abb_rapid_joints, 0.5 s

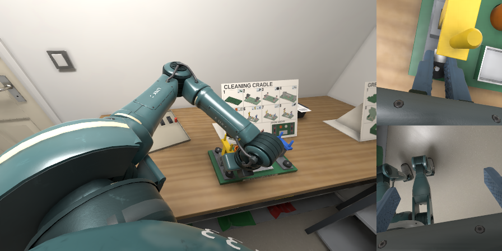R joints -4 124 31 112 131 -97 36, 329 -319 321, 0 0 -100, 0 -100 0, 110. L joints 101 34 -112 124 -103 93 -31, 382 177 63, 20 36 -91, 86 -51 -1, 15. Torso joints 324. Base. Head 49 37. Camera 86 66 466, 52 61 -60, 76 -65 0
T_ROB_R: MoveAbsJ [-3.9,124.2,30.6,112.5,131.3,-96.8,35.7], vmax, fine, tool0;
T_ROB_R: g_MoveTo 110.0;
T_ROB_L: MoveAbsJ [101.5,34.1,-111.8,124.4,-102.9,93.1,-30.6], vmax, fine, tool0;
T_ROB_L: g_MoveTo 15.2;
Set_torso [324.5];
Set_base [0.0,0.0,0.0];
Set_head [49.4,37.1];

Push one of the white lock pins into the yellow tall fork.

T_ROB_L: MoveAbsJ [101.8,36.1,-112.4,124.0,-103.7,92.6,-32.9], vmax, fine, tool0;
T_ROB_L: g_MoveTo 0.0;
Set_base [0.2,0.0,0.0];
